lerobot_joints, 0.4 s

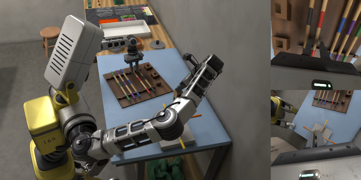R joints 119 28 -105 56 145 -101 -82, 496 -130 318, -24 48 -84, 89 45 1, 8. L joints 81 51 -82 58 97 -87 -85, 537 379 44, -1 -21 -98, -100 3 1, 26. Torso joints 300. Base. Camera -23 -724 1005, 34 66 -68, 89 -45 0
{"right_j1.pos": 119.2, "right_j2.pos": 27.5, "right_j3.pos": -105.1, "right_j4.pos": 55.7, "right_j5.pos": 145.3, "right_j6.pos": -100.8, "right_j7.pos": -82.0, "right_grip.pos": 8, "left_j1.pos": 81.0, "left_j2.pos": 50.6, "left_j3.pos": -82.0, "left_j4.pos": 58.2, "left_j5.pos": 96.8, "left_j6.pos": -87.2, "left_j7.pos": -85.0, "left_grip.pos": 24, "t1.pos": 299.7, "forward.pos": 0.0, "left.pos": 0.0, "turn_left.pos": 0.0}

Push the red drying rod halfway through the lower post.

{"right_j1.pos": 118.7, "right_j2.pos": 27.6, "right_j3.pos": -105.5, "right_j4.pos": 56.4, "right_j5.pos": 144.7, "right_j6.pos": -100.3, "right_j7.pos": -82.2, "right_grip.pos": 0, "left_j1.pos": 79.4, "left_j2.pos": 49.9, "left_j3.pos": -81.9, "left_j4.pos": 56.9, "left_j5.pos": 96.4, "left_j6.pos": -85.7, "left_j7.pos": -85.9, "left_grip.pos": 24, "t1.pos": 299.3, "forward.pos": 0.0, "left.pos": 0.0, "turn_left.pos": 0.0}
